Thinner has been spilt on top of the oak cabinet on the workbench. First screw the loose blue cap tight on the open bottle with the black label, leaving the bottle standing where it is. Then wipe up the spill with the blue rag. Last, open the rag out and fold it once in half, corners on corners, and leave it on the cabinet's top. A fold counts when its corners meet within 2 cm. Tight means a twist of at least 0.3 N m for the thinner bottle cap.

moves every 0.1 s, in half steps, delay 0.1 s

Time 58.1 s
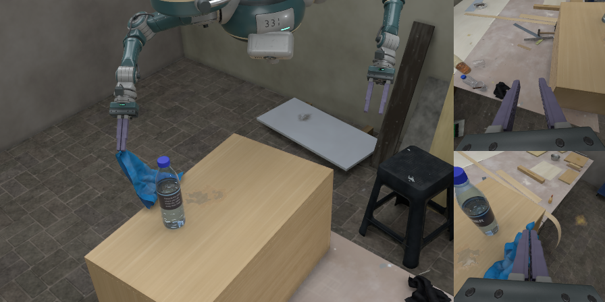C536 R402738585493565424400500509002e414684682 L595741615470564429408500539034e621670702

R554406508500480500500e516516521
R556406508500476500500e514522508
R554408508500474498500e509526494
R552414506500474498500e504528481
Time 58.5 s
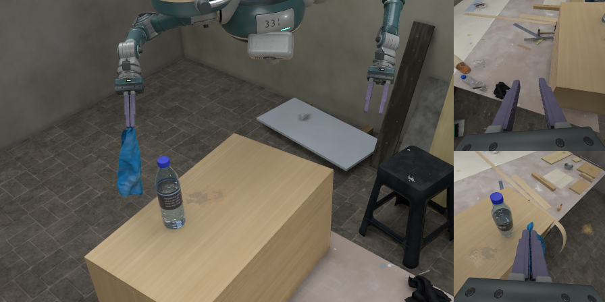C536 R413718587503564424400499495002e418687687 L595741615470564429408500539034e621670702

R542432504500478500500e499524474
R527454505500484500500e499520476
R513476504e501514485
hold
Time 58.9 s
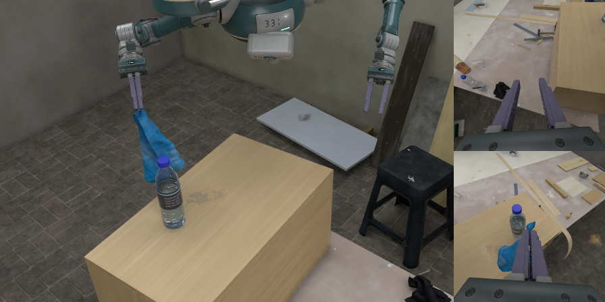C536 R420706588514564425402499481002e418691683 L595741615470564429408500539034e621670702

R502500498
hold
R500500500
hold
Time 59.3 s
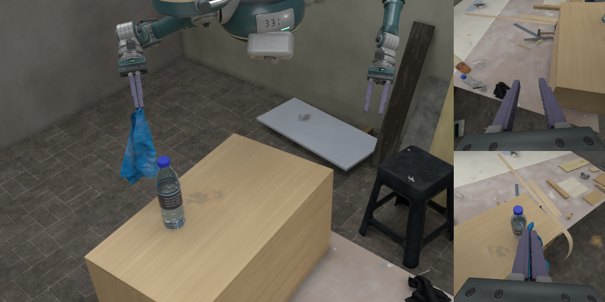C536 R420706588514564425402500481002e418692682 L595741615470564429408500539034e621670702

hold
R500500500500498500500
hold
hold
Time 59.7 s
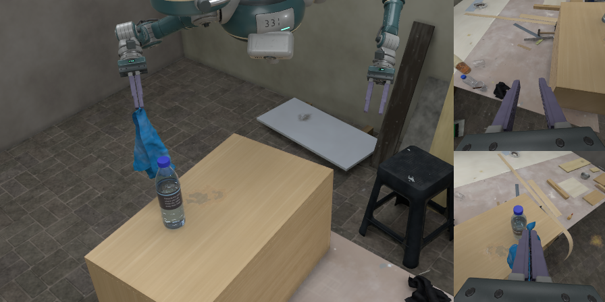C536 R420706588515564425402500480002e418692682 L595741615470564429408500539034e621670702

hold
hold
hold
hold
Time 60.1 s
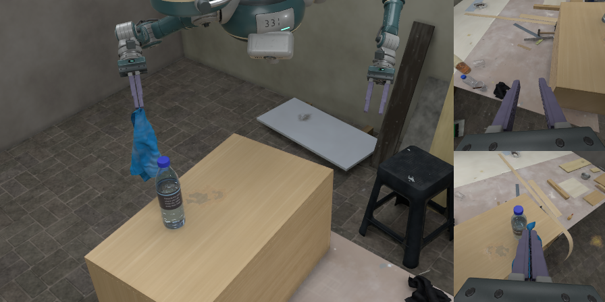C536 R420705588515564425402500480002e418692682 L595741615470564429408500539034e621670702

hold
hold
hold
hold
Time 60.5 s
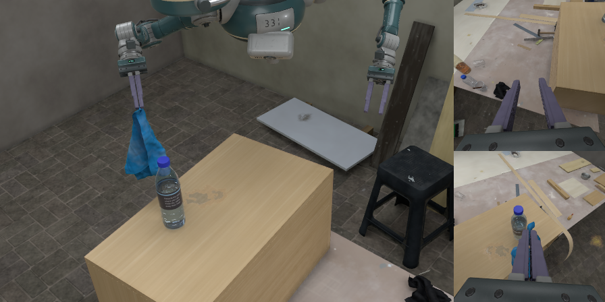C536 R420705588515564425402500480002e418692682 L595741615470564429408500539034e621670702

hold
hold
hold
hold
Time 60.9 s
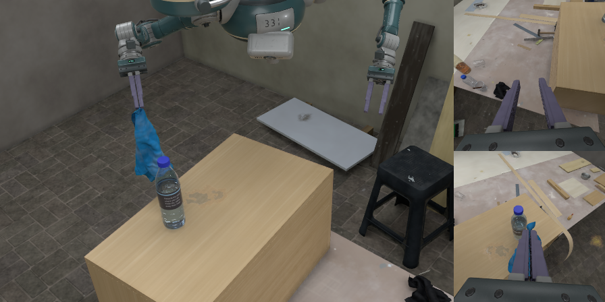C536 R420705588515564425402500480002e418692682 L595741615470564429408500539034e621670702

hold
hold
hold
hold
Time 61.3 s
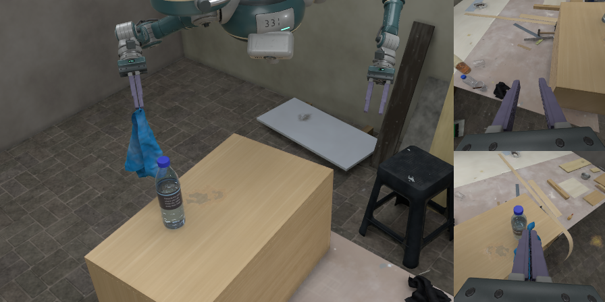C536 R420705588515564425402500480002e418692682 L595741615470564429408500539034e621670702

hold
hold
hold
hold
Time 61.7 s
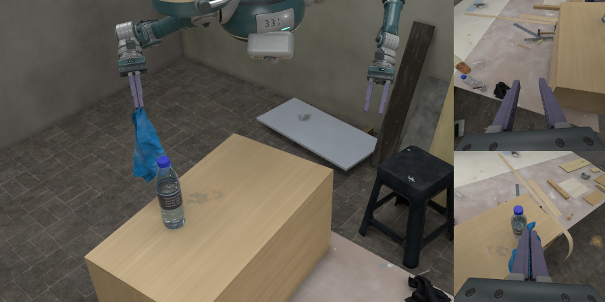C536 R420705588515564425402500480002e418692682 L595741615470564429408500539034e621670702

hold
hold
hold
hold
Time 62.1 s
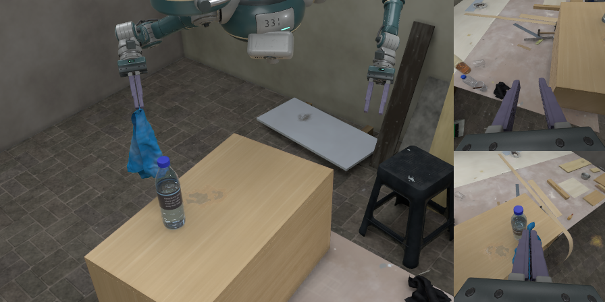C536 R420705588515564425402500480002e418692682 L595741615470564429408500539034e621670702

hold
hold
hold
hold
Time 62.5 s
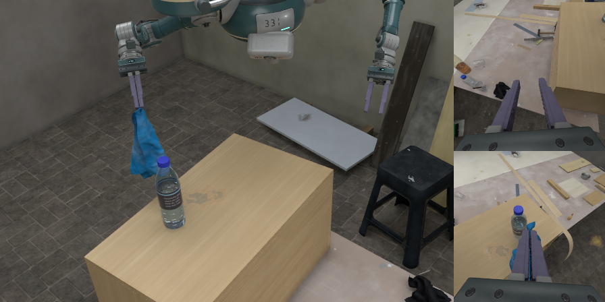C536 R420705588515564425402500480002e418692682 L595741615470564429408500539034e621670702

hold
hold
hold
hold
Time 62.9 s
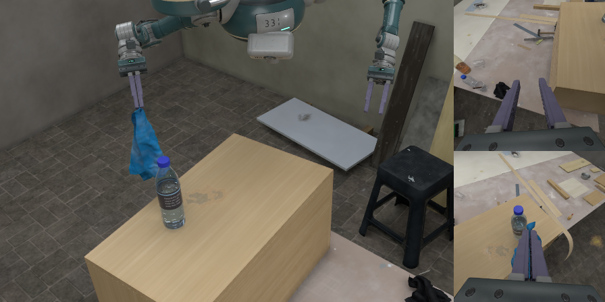C536 R420705588515564425402500480002e418692682 L595741615470564429408500539034e621670702

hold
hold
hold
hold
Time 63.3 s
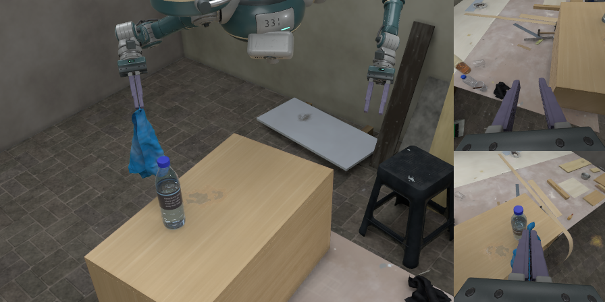C536 R420705588515564425402500480002e418692682 L595741615470564429408500539034e621670702

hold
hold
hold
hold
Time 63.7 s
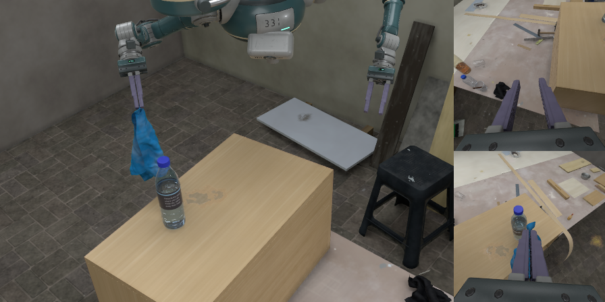C536 R420705588515564425402500480002e418692682 L595741615470564429408500539034e621670702

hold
R509514494500496498500e505514493
R520528488500490498500e509528484
R533544479500488500500e511530484
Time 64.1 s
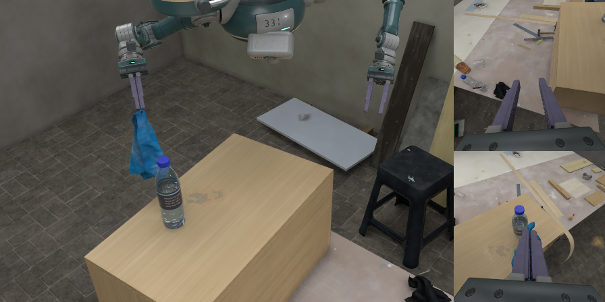C536 R422707587517564425402500478002e418693681 L595741616470564429408500539034e621670702

R542554474500488500500
R546560475500490500500
R545562477500494500500
R546566483500496500500
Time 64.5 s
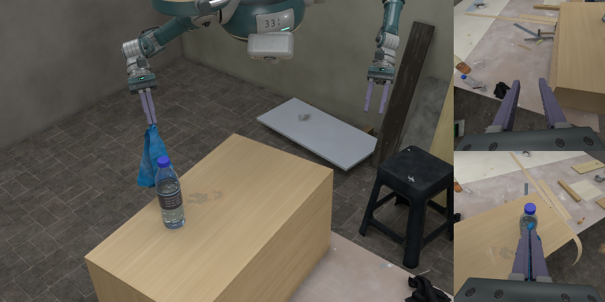C536 R430719582522564427404500471002e420698678 L595741615470564429408500539034e621670702

R549570489
R546572495
R547572499
R545572502
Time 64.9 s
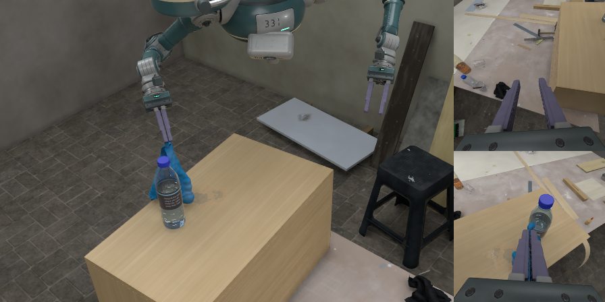C536 R440733580523564427405500470002e425704678 L595741615470564429408500539034e621670702

R545572504
R546572505500498500500
R550570505500494500500
R550568505500488500500
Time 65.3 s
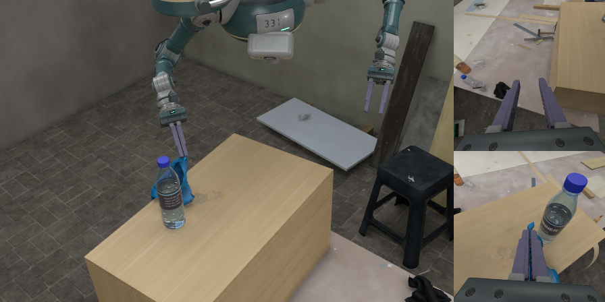C536 R449748580524564427405500469002e432710680 L595741615470564429408500539034e621670702

R548562507500486500500
R545556510500484500500
R547554509500484500500
R547554509500484500500
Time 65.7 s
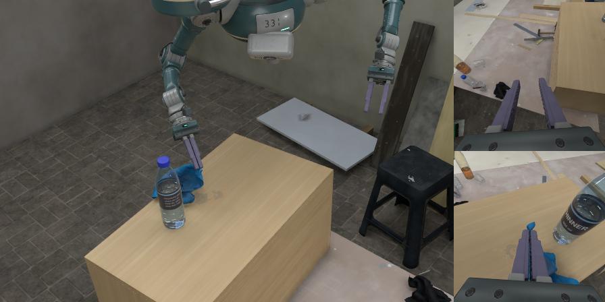C536 R459761582531564430409500459002e436713679 L595741615470564429408500539034e621670702

R547552511502484500500
R549548511502484500500
R551548513500486500500
R553544512500488500500
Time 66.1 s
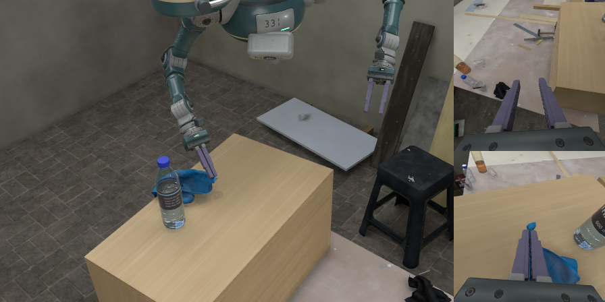C536 R470771584539564434414500450002e438715676 L595741615470564429408500539034e621670702

R554538514500488500500
R552530515500486500500
R550524515500486500500
R550520515500484500500
